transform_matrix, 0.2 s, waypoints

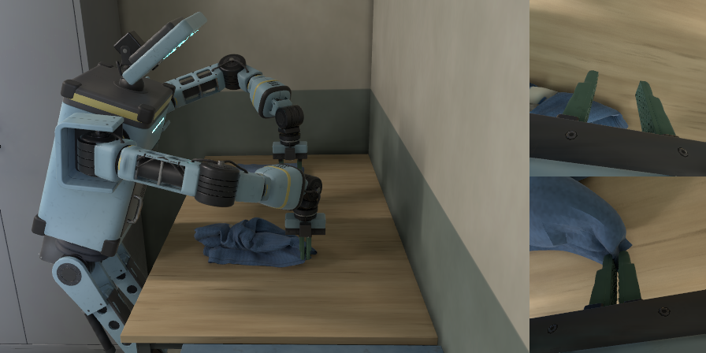R 571 -158 53, -1 0 -100, 100 -3 -1, 5. L 534 160 169, 0 -2 -100, 100 -3 0, 44. Base. Camera 529 -1630 831, -4 94 -34, 100 3 -3
right matrix: 0.026 1.000 -0.006 0.571 1.000 -0.026 -0.001 -0.158 -0.001 -0.006 -1.000 0.053; gripper: 0.005
left matrix: 0.028 1.000 0.004 0.534 0.999 -0.028 -0.017 0.160 -0.017 0.005 -1.000 0.169; gripper: 0.044
base: 0.000 0.000 0.000

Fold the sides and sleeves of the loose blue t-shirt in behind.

right matrix: 0.026 1.000 -0.007 0.569 1.000 -0.026 -0.001 -0.187 -0.001 -0.007 -1.000 0.063; gripper: 0.000
left matrix: 0.028 1.000 0.004 0.534 0.999 -0.028 -0.017 0.160 -0.017 0.004 -1.000 0.169; gripper: 0.045
